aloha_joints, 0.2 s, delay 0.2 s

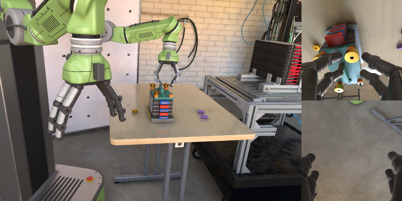R joints 34 -20 74 56 124 142 38, 411 -423 885, 0 0 -100, 61 79 0, 126, tips 18 -74 147, 18 74 147, -18 74 147, -18 -74 147. L joints 2 -6 55 54 63 -128 -129, 525 138 837, 1 -29 -96, 100 6 0, 33, tips 18 25 146, 18 -25 147, -18 -24 147, -18 24 147. Torso joints 707. Base. Camera 606 -846 1099, -14 93 -33, 98 17 5
[0.030, -0.100, 0.961, 0.941, 1.098, -2.237, -2.248, 0.26, 0.018, 0.025, 0.146, 0.018, -0.025, 0.147, -0.018, -0.024, 0.147, -0.018, 0.024, 0.147, 0.600, -0.350, 1.290, 0.985, 2.169, 2.485, 0.659, 1.00, 0.018, -0.074, 0.147, 0.018, 0.074, 0.147, -0.018, 0.074, 0.147, -0.018, -0.074, 0.147, 0.707, 0.000, 0.000, 0.000]

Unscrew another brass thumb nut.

[0.021, 0.010, 0.914, 0.852, 1.198, -2.412, -2.565, 0.26, 0.018, 0.025, 0.146, 0.018, -0.025, 0.146, -0.018, -0.024, 0.146, -0.018, 0.024, 0.147, 0.601, -0.353, 1.292, 0.986, 2.168, 2.486, 0.657, 1.00, 0.018, -0.074, 0.147, 0.018, 0.074, 0.147, -0.018, 0.074, 0.147, -0.018, -0.074, 0.147, 0.707, 0.000, 0.000, 0.000]
